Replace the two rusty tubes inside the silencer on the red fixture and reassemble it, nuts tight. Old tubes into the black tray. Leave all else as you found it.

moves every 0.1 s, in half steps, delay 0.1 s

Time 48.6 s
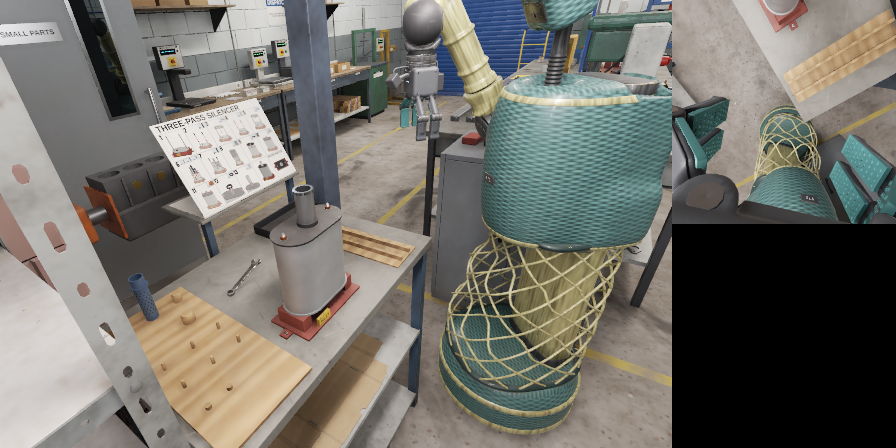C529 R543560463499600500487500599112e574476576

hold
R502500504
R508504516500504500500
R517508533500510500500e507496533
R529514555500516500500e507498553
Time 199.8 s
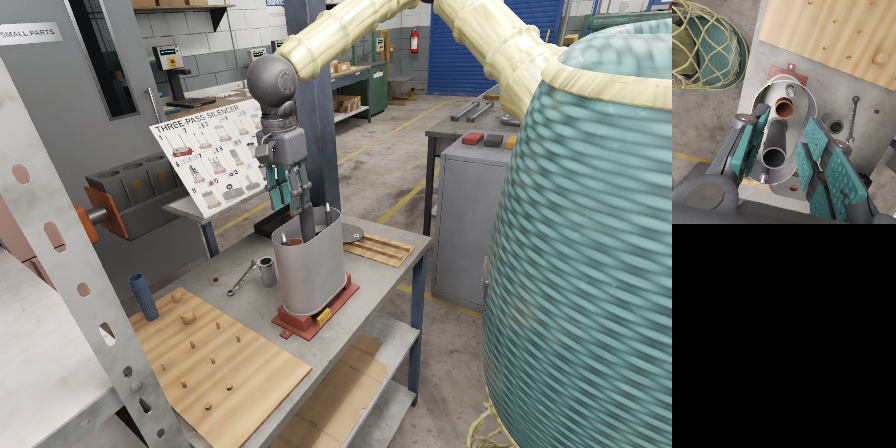C529 R469579415499600501418499557040e554480490

R501500498
hold
hold
hold
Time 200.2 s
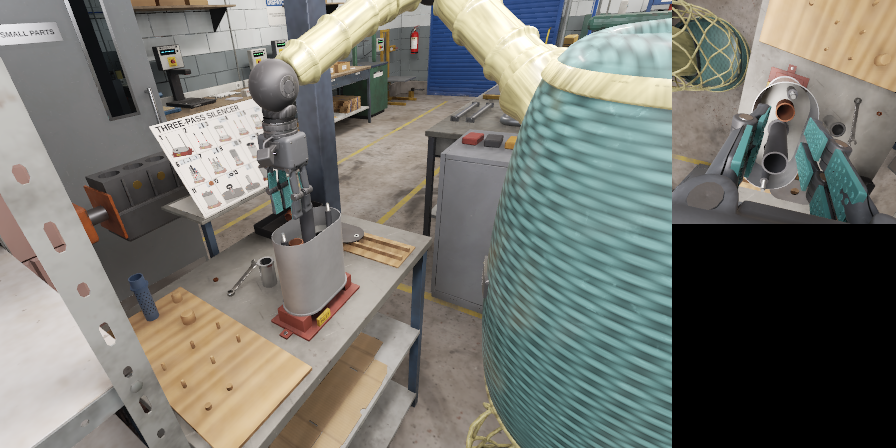C529 R470579415499600500418499557040e554480490

R497500500
hold
hold
hold
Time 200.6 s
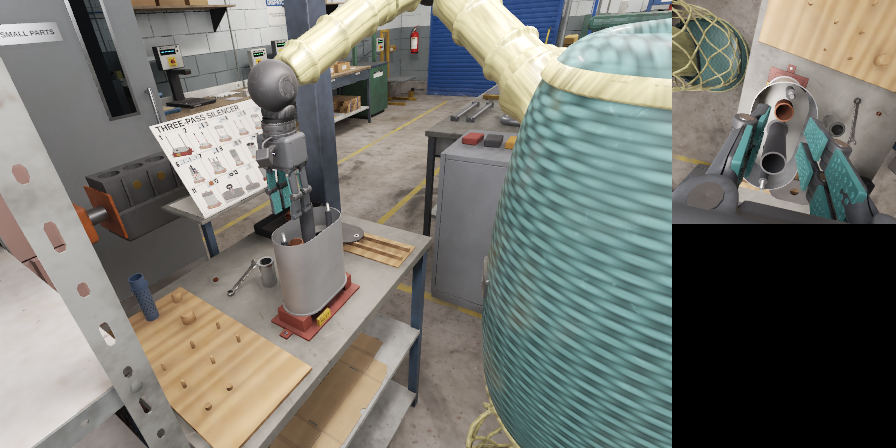C529 R469579415499600500418500557040e554480490

R500504500
R501522498
R501540498501502498500
R498552499e476518502
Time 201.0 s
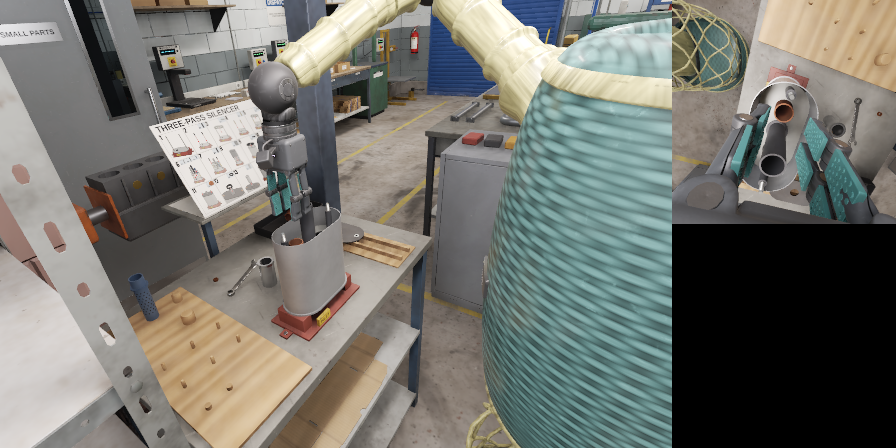C529 R470582415500600500418500557040e551481490

R498558499e475524506
R501562498
R501560498
R501554498
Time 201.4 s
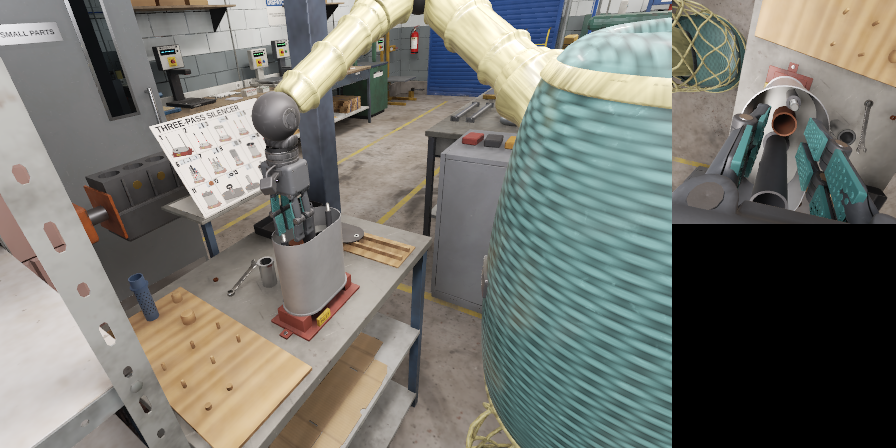C529 R469595415500600501418500557040e545486490

R501546498e482522504
R501524498e492516504
R500506500e499508504
Re502500501
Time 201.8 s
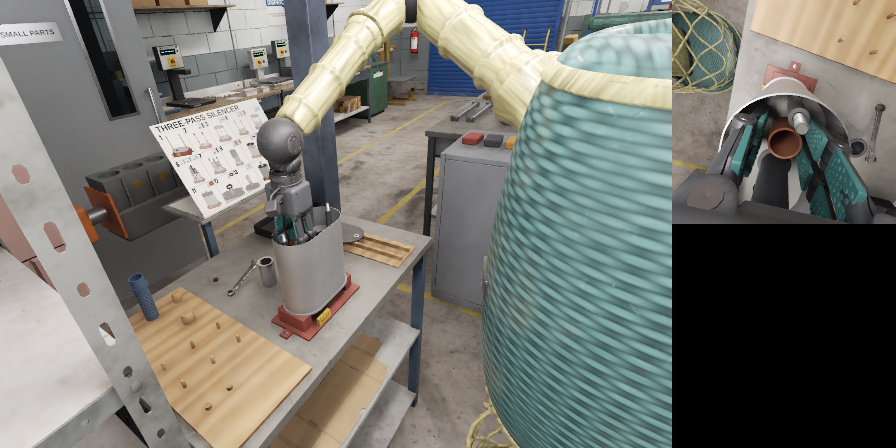C529 R469603415500600501418500557040e542489490

hold
R500500497500500500486
hold
hold
